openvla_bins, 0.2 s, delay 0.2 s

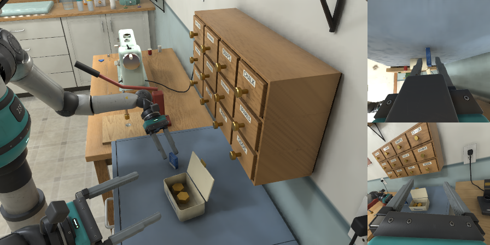R -78 142 568, 81 -28 51, 52 74 -42, 80. L -49 109 1058, 45 86 -23, 83 -31 45, 34. Camera 1577, -2 -83 -55

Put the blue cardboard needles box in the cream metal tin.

128 128 128 128 128 128 255 128 128 128 128 128 128 110
